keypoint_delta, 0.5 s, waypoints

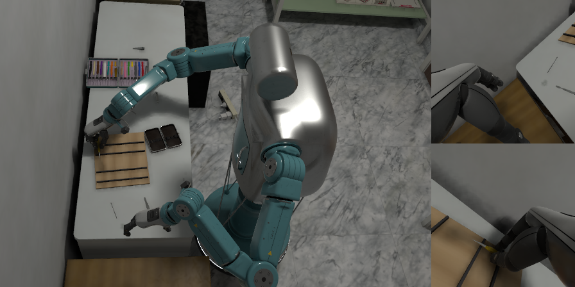R -257 1395 923, 3 99 -16, -99 1 -13, 0, tips 15 34 125, 16 52 126, 7 44 72. L -41 1265 550, 0 100 0, 100 0 9, 96, tips 15 12 123, 21 -106 124, 4 -106 125. Base. Camera 1598, 10 82 57, 99 -13 0

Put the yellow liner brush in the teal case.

R513469552498502522497502522t500503500i500502499m500500500 L500500500 B500500500
